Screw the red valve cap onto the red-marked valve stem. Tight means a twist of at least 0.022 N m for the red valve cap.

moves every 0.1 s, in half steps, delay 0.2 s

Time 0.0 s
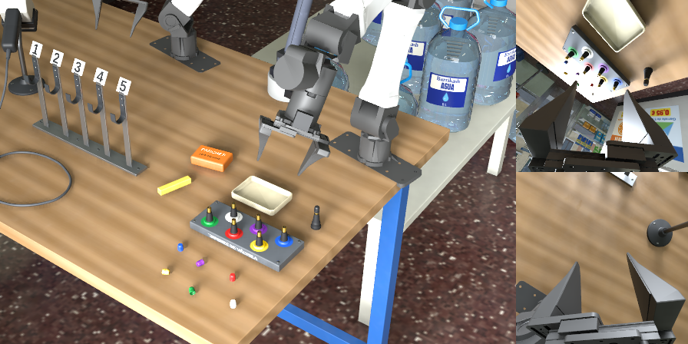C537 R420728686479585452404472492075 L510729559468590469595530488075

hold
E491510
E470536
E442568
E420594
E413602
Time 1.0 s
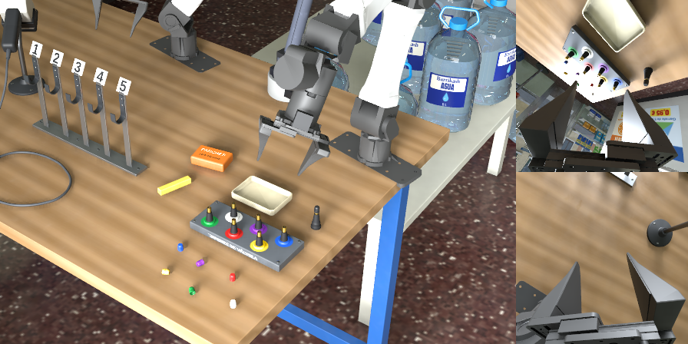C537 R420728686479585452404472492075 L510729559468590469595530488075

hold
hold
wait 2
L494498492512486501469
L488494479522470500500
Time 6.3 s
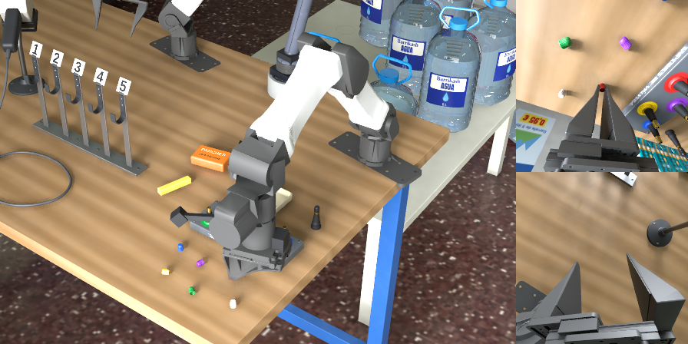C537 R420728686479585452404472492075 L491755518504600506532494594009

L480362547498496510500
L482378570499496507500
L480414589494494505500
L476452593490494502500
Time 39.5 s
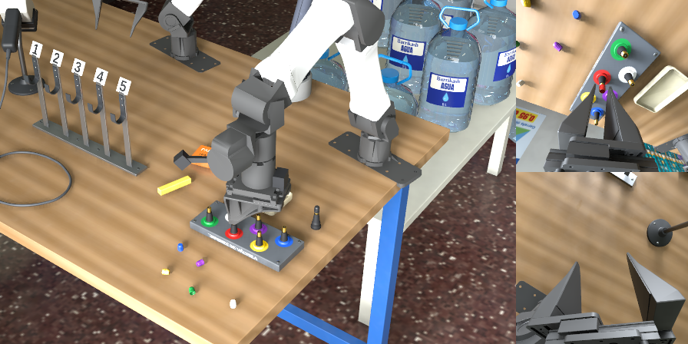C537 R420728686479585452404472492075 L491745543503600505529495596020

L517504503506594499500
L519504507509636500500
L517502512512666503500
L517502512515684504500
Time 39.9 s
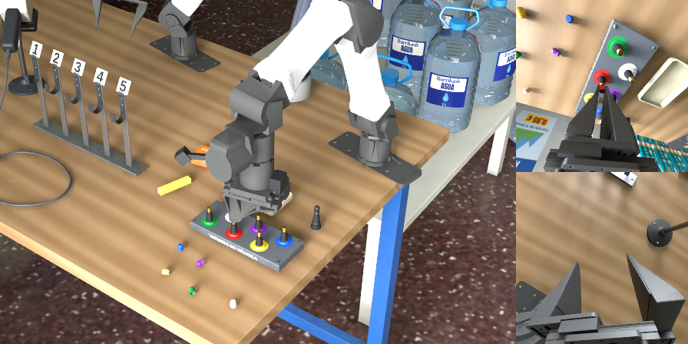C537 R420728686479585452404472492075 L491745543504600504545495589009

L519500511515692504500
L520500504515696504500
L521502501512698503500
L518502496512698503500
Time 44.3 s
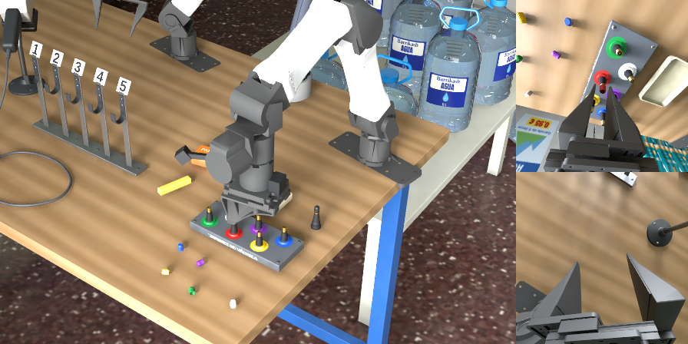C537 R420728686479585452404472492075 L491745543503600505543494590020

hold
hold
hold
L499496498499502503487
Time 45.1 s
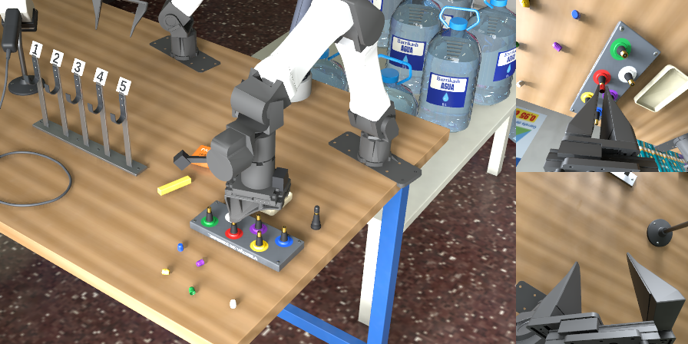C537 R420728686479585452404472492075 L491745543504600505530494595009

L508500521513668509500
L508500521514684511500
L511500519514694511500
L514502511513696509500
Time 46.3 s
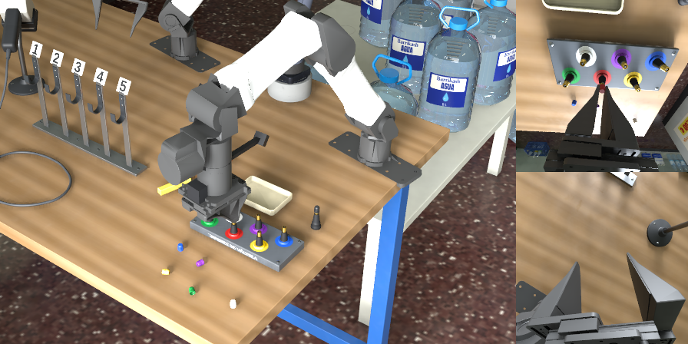C537 R420728686479585452404472492075 L491744543503600504565502424009

L482492484498700514500
L478492486498700514500
L474492488498702514500
L473492490498702514500
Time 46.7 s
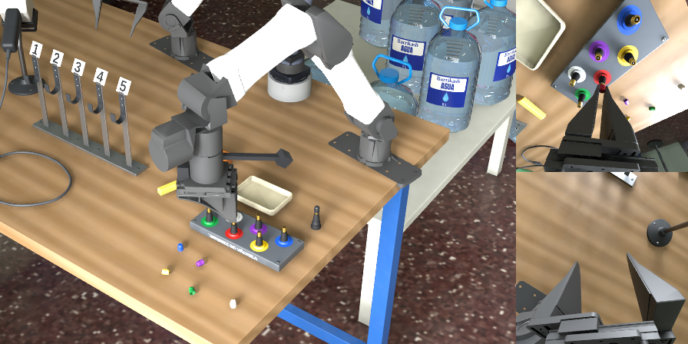C537 R420728686479585452404472492075 L491744543503600505487505401009

L472492493499696516500
L483490492500656513500
L496490491499610512511
L499488489498566510500
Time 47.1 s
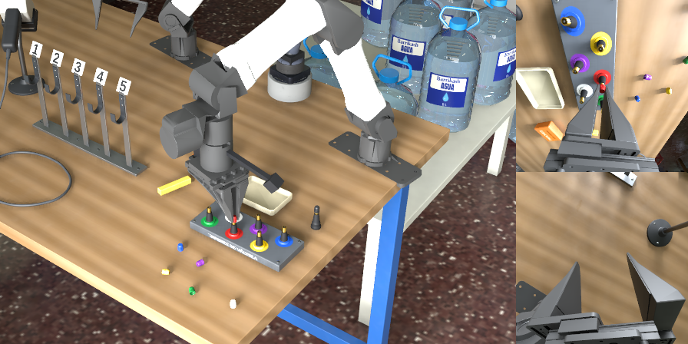C537 R420728686479585452404472492075 L491745543504600505418506443009

L500490496499526507500
L501496506501468502500
L501504517504412494500
L507504519502364490500
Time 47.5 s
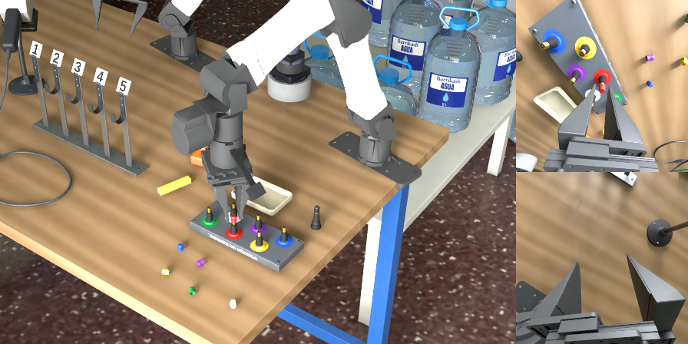C537 R420728686479585452404472492075 L491745543504600504404505473020

L509504514500330487500
L509506514499314485500
L509506520499306483500
L505502520499304483500
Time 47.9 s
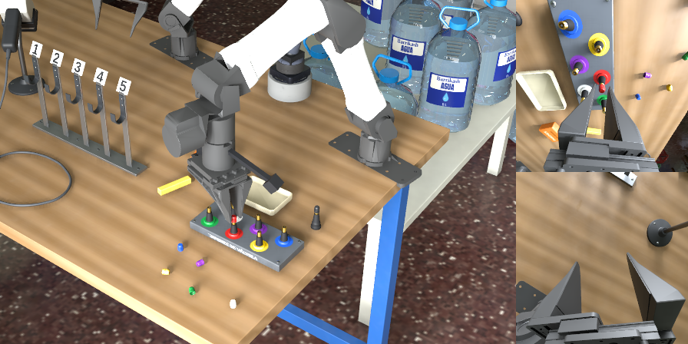C537 R420728686479585452404472492075 L491744543503600505427506431020

L503502516497302484500
L500502513497302484500
L494502512498302486500
L488496508496300491500
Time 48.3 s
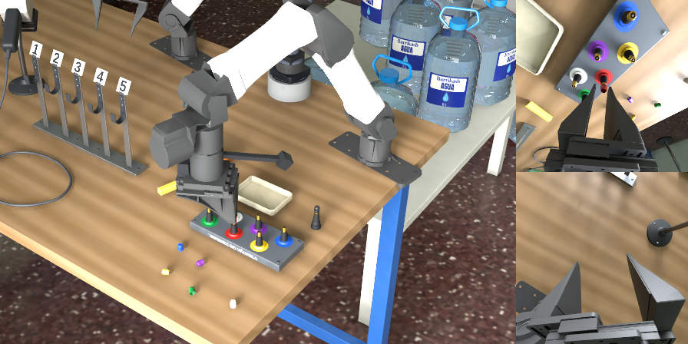C537 R420728686479585452404472492075 L491744543503600506500506400020

L483490501496300495500
L480490496494300496500
L480490490495300498500
L478492486495300498500
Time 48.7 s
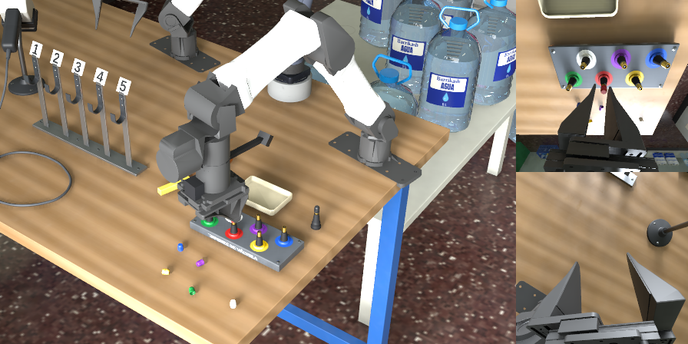C537 R420728686479585452404472492075 L491744544502600505574502433020

L482490484495300498500
L482484482493300499500
L483482477491300500500
L488482475488302497500
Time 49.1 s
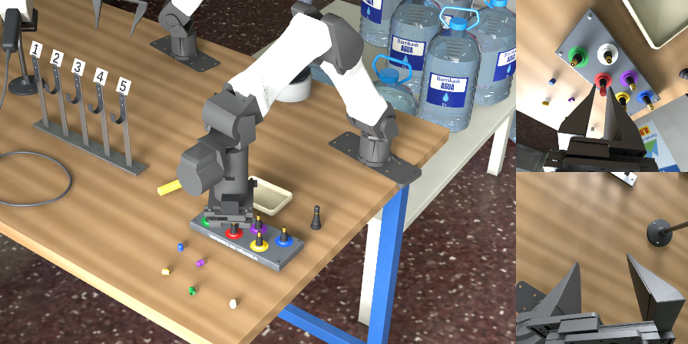C537 R420728686479585452404472492075 L490745543503600506599497510020

L492486475487310495500
L499490483487348495500
L503490492488392494500
L503490496
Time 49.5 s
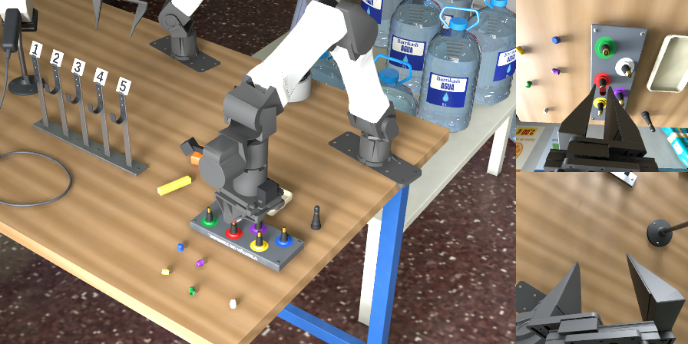C537 R420728686479585452404472492075 L490745543502600505561494579020

L501490497
hold
hold
hold
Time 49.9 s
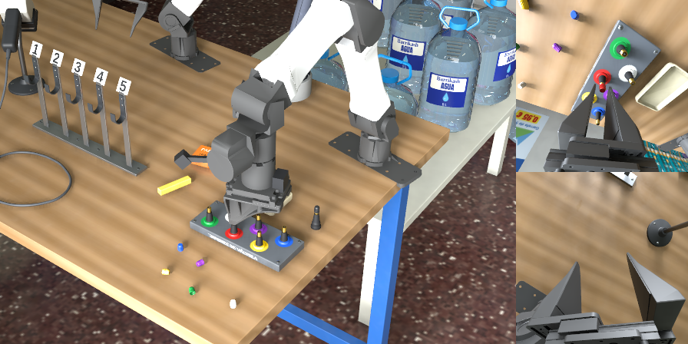C537 R420728686479585452404472492075 L491745543504600505531495595020

hold
L496494502498506501487
L498500505502518499500
L504502505505554502500
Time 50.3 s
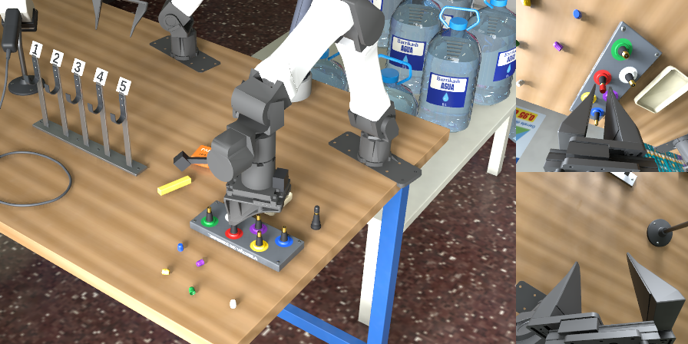C537 R420728686479585452404472492075 L491745543504600504528495596018

L513502505508594503500
L513500509511636504500
L512500516514668507500
L512500516514684507500
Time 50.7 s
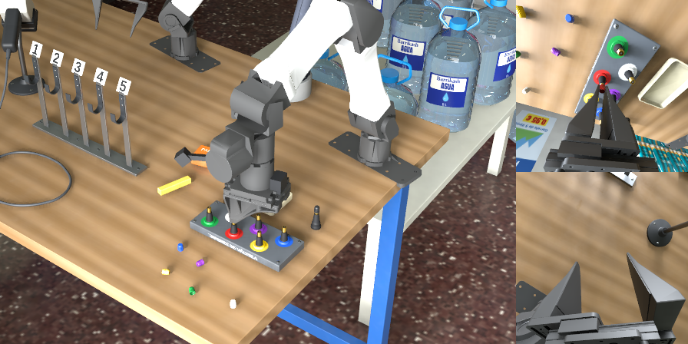C537 R420728686479585452404472492075 L491745543504600504545494589009

L516500515514694507500
L517500508514696507500
L518500505514698507500
L515500499513698505500
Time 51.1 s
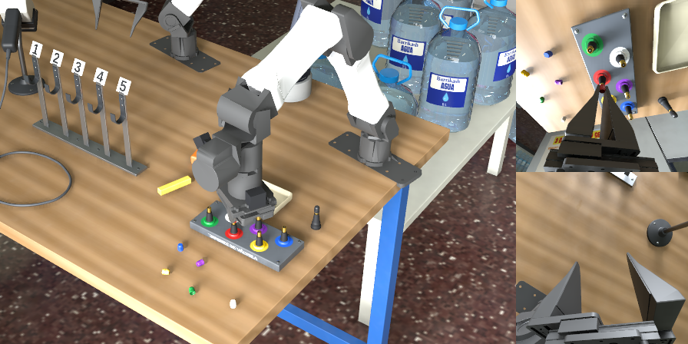C537 R420728686479585452404472492075 L491745543504600505593495537009

L514502496512698506500
L513500494509700505500
L511498490507700506500
L502494486503700507500
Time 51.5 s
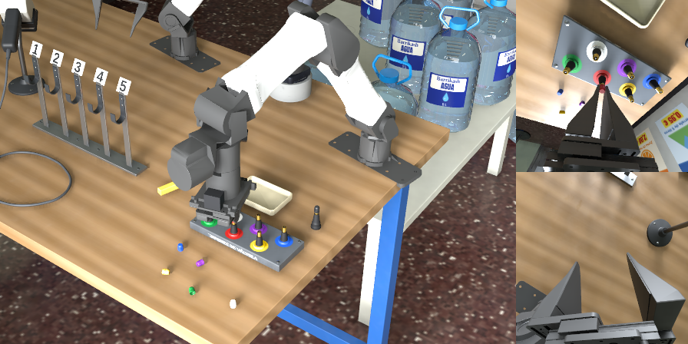C537 R420728686479585452404472492075 L491744543504600504594498466009

L495490480501698506500
L490488478499698507500
L485488478498700510500
L483488479498700510500
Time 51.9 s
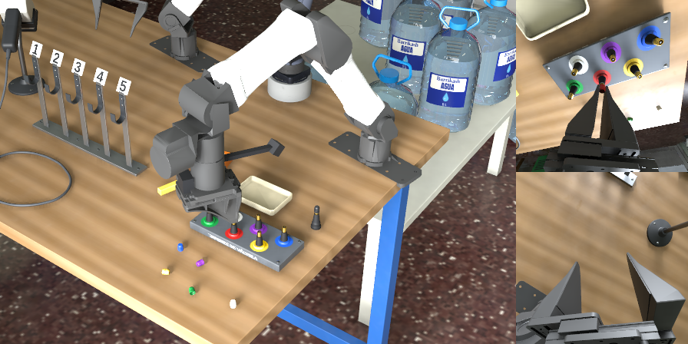C537 R420728686479585452404472492075 L491744543504600504528503404009

L480488481498702510500
L476488483499702512500
L477488484499696512500
L488486484498656510500
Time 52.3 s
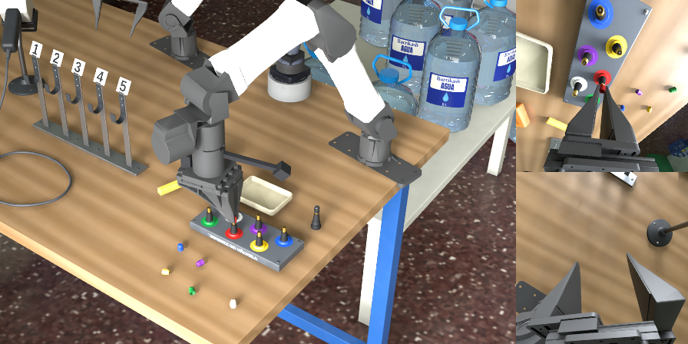C537 R420728686479585452404472492075 L491745543505600504448506415009

L499486483496610511511
L502486486495566509500
L504488489496526506500
L503496505500468500500
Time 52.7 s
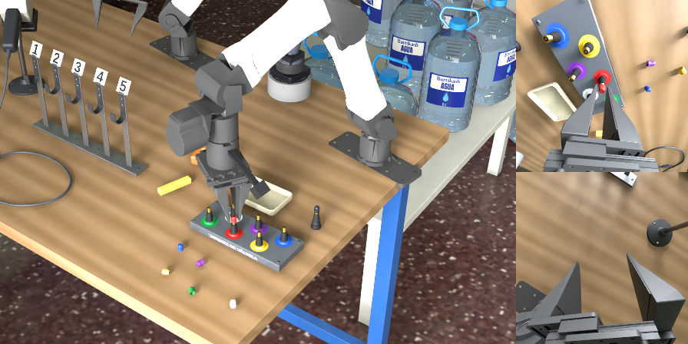C537 R420728686479585452404472492075 L491745543505600504406506466020

L500506520505412496500
L504506522503364492500
L506506517501330488500
L506508517500314487500
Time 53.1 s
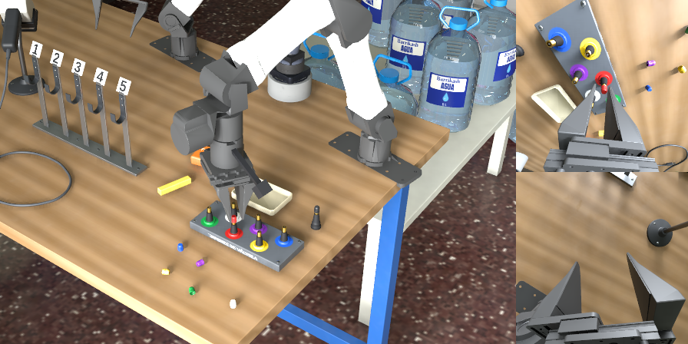C537 R420728686479585452404472492075 L492744543504600504409506459020

L508506521499308485500
L504502522498304486500
L502502519498302486500
L498502514498300486500
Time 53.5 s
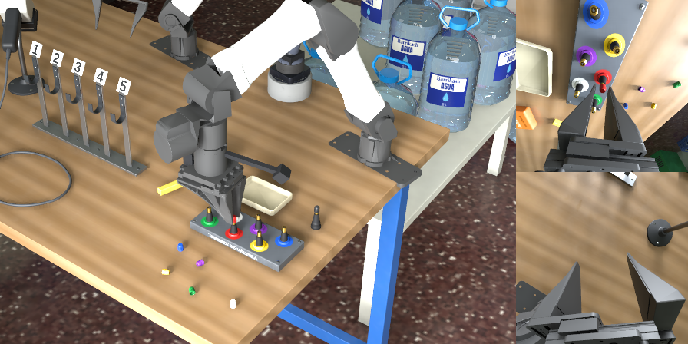C537 R420728686479585452404472492075 L491745543504600505459506409020

L492502511498300486500
L486496504498300490500
L483490501496300495500
L482488495496300497500
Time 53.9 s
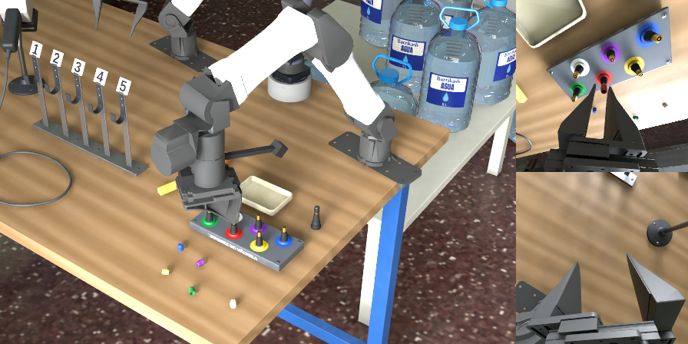C537 R420728686479585452404472492075 L491744543503600505540504408020

L480490492496300497500
L480492490496300497500
L481490489497300499500
L482486484495300498500
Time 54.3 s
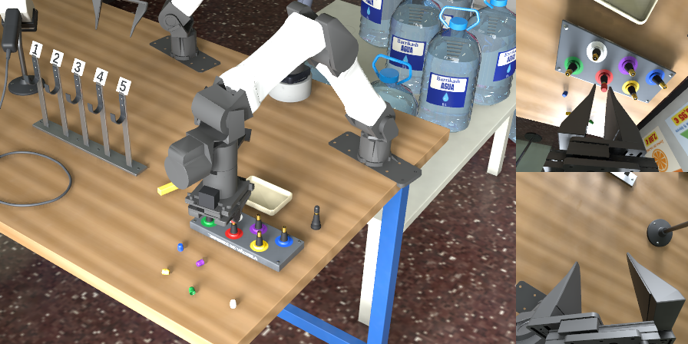C537 R420728686479585452404472492075 L490744543502600505591501459020

L483480479491300500500
L486480476488300499500
L492486475485308496500
L497488484487346495500
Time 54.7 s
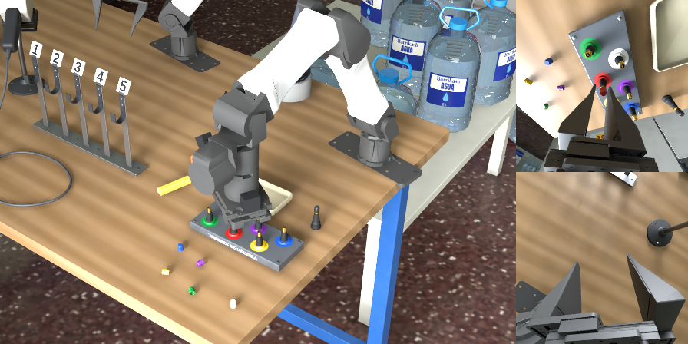C537 R420728686479585452404472492075 L490745543502600506587495549020

L501490493
L502492495490434498500
L501490497
L496490497
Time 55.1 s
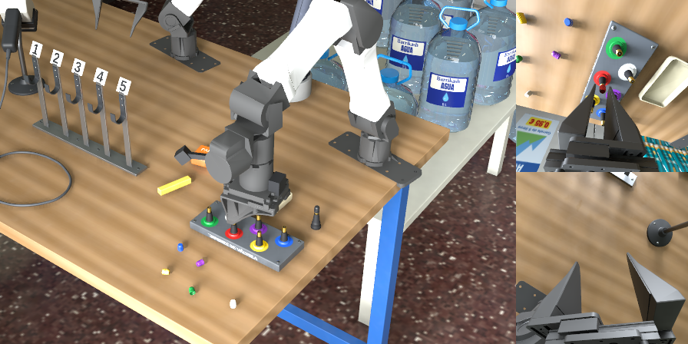C537 R420728686479585452404472492075 L491745543503600505539495592020

hold
hold
L496488500494498501500
hold
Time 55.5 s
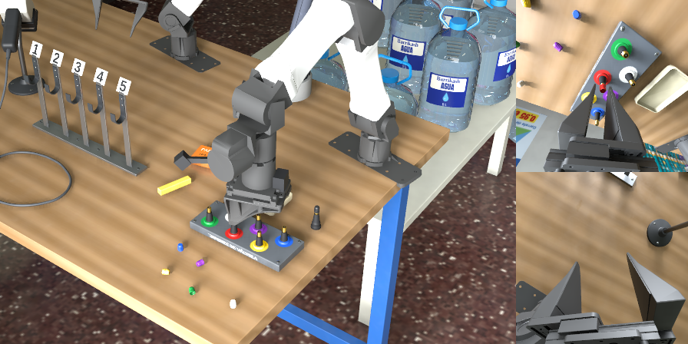C537 R420728686479585452404472492075 L491745543503600504529495596020

hold
L499496503499506498487
L503502505503518496500
L511504504505554497500
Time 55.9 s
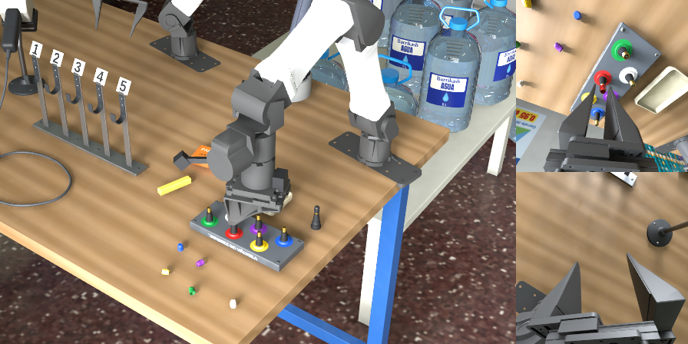C537 R420728686479585452404472492075 L491745543503600504529495596020

L517504503506594499500
L519502507510636502500
L515502513512666503500
L517502512515682504500
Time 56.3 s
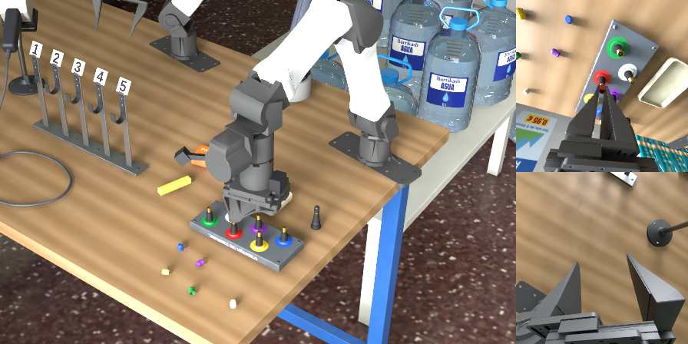C537 R420728686479585452404472492075 L491745543504600504546495589009

L518500509515690504500
L520500504515694504500
L520502500513698505500
L517502494513698505500
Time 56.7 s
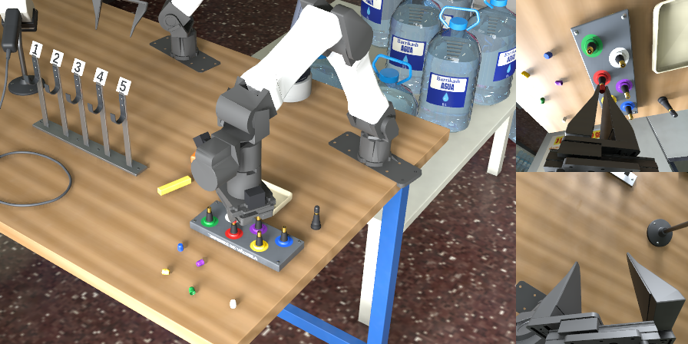C537 R420728686479585452404472492075 L491744543504600505593495536009

L515502490512698506500
L513498490509698505500
L511494486505698506500
L502492481503698507500
